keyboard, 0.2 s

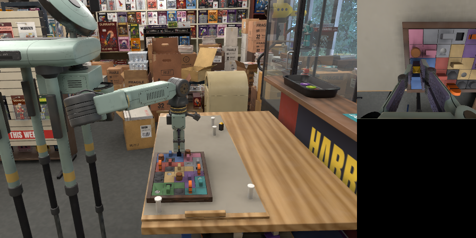R -8 480 1003, 0 100 0, -1 0 -100, 17. Base. Camera 550, -1 34 94, 100 2 0

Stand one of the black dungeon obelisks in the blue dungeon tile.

> f4 x9
